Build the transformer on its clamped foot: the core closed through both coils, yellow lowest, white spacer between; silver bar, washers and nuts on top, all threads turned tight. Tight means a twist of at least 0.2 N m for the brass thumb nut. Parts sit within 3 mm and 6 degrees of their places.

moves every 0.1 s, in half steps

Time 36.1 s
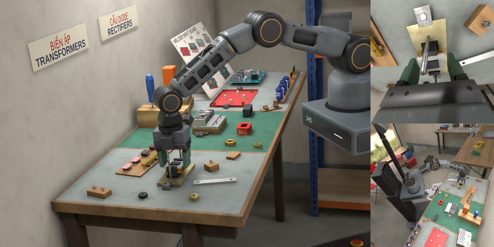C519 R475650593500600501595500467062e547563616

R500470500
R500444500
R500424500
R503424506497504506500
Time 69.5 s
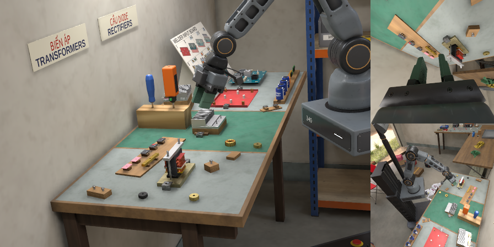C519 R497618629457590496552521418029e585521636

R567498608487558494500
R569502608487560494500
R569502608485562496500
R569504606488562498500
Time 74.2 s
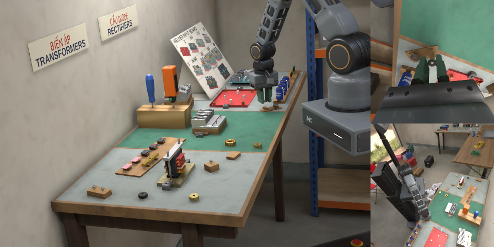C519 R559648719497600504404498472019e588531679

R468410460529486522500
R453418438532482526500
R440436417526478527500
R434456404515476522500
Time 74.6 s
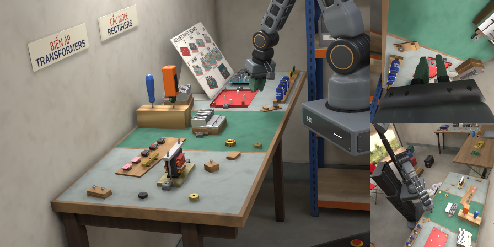C519 R548632705477595523410489457019e596519659

R432468398506474513500
R431476394499472508500
R431482392497470506500
R433486390497468505500
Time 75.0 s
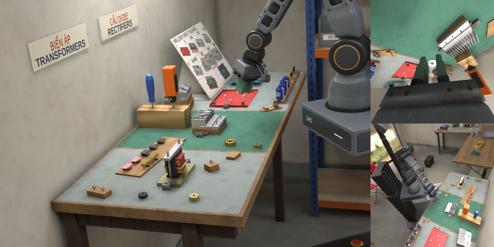C519 R534627683467593518422484440019e599517649

R430490388499466504500
R430492388498466502500
R430494388498466502500
R430496388498466502500
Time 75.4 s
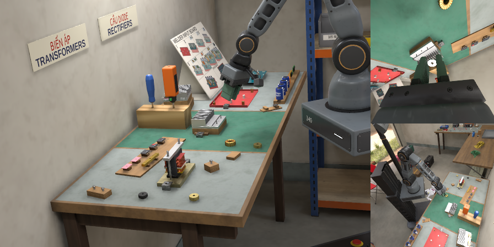C519 R521625664463592511436483425019e595517644

R430498388498464502500
R430498388498466502500
R431498390501466504500
R431500390501466504500
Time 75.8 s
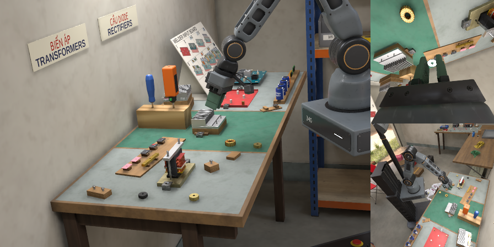C519 R505624638459591500460482410019e587520639

R433502390501468504500
R432502388501470504500
R432502388503470504500
R431504390503470504500
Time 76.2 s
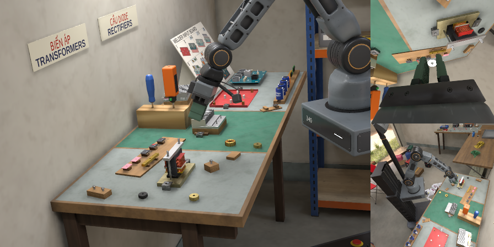C519 R491624615457590492481483403019e577525632

R431506392502472500500
R433508392504476487500
R439510395511478474500
R449514410513482464500
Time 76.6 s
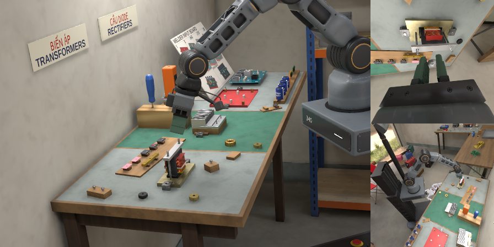C519 R479625596467594490494488401019e565536622

R460514427515486460500
R468514444515490462500
R476518457514492466500
R486520474509496477500
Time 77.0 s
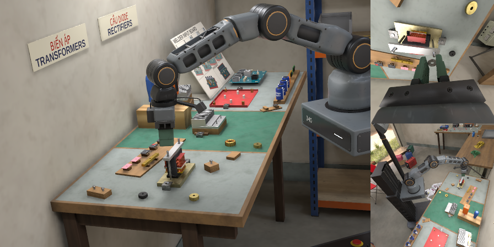C519 R471629582497600499501500400019e551558613

R496522488
R500514498500500498500
R500506502
hold
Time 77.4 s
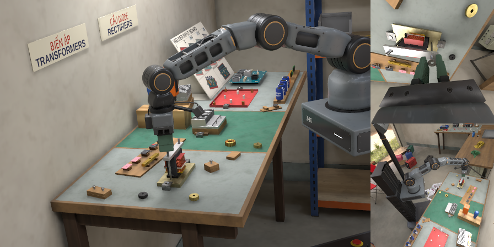C519 R471632582500600500501500400019e548564612

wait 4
R500500500
R500504500
R500508500502500498500
R500508500
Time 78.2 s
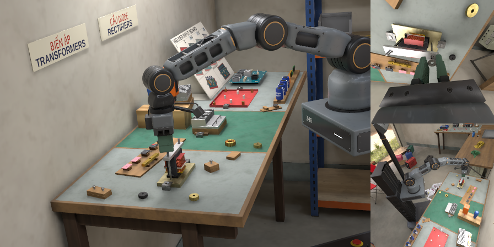C519 R471633582500600500501500400019e548565612

R500508500500500500500
R500508500
R500510500
R500512500
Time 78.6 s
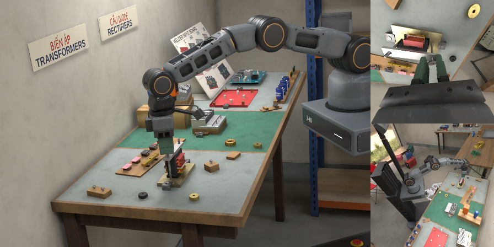C519 R471634582500600500501500400019e548566611

R500514500
R498516498
R498500500
hold
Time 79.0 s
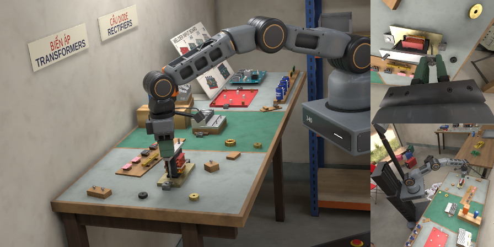C519 R471636582501600501501501400019e548566611

hold
hold
R500500498
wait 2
R500504500
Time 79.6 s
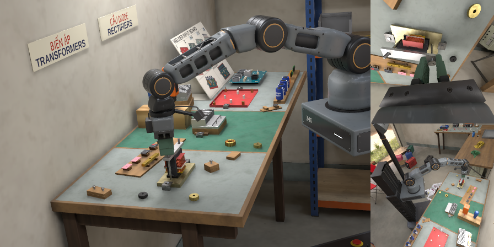C519 R471635582500600500501500400019e548566611

R500508500
R500512500
R498510500
R500510500
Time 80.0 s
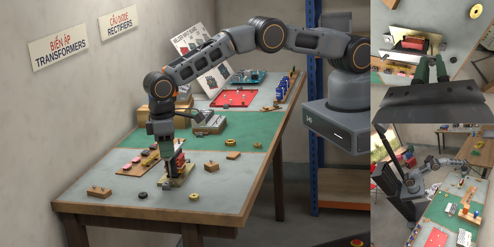C519 R471636582500600500501500400019e547566611

R500508500
hold
hold
R500502500500500500510
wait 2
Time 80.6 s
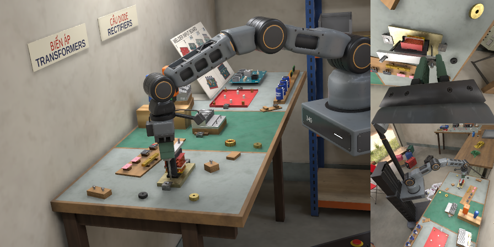C519 R471637582500600500501500400019e547567611

hold
R500502498
hold
R500494498498500502500
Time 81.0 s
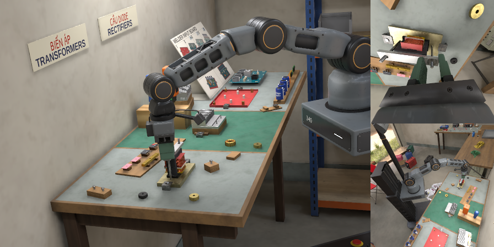C519 R471637582500600500501500400029e547567611

R498472500497502508500
R501452508492504517500
R511446523488506528500
R519450538485508536500
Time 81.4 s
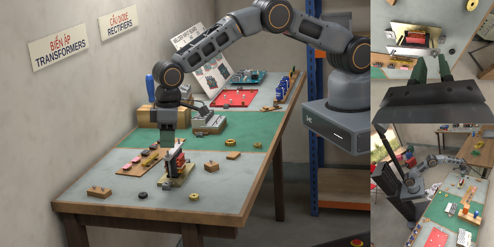C519 R472628584485599494498494400029e553554614

R531454552483510541500
R546460574483514541500
R561468595488518532500
R568478602494520515500
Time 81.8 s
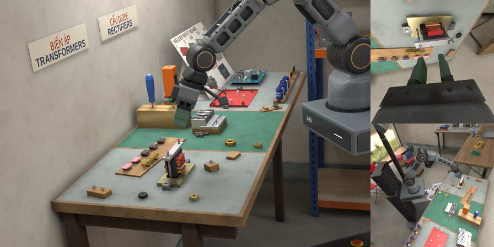C519 R483620601459590488491483402029e570531625

R570486601496522503500
R571492603497524496500
R573494605499526494500
R571496605501528494500
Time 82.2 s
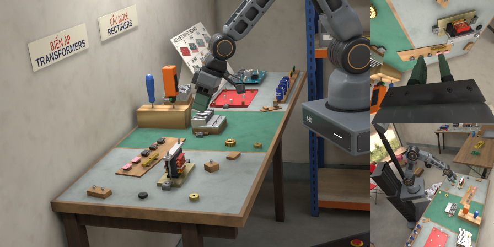C519 R496618619458590493476481405029e583522634

R571498605501528494500
R573500607499530494500
R573502607499530494500
R571504605499532494500
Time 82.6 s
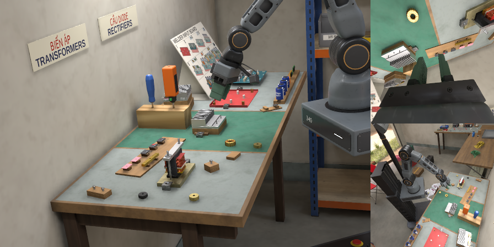C519 R513618644460592502453481414029e596517640

R571504605501532494500
R571504607501532494500
R571506607503532495500
R571508607503532495500
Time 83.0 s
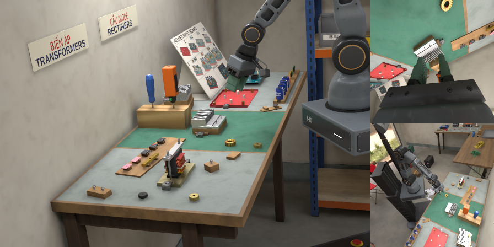C519 R527618663463592510437482425029e605515642

R573510607503530495500
R573514607503530494500
R573516607503530492500
R573520605503530492500
